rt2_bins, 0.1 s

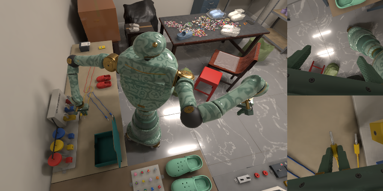R 278 -490 853, 11 6 -99, 44 -90 0, 13. L 148 502 1306, 0 0 -100, 0 -100 0, 110. Base. Camera 625 174 1943, -54 -17 -82, -32 95 1

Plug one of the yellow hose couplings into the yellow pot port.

0 147 136 135 128 128 109 255 128 128 128 128 128 128 0 128 128 128
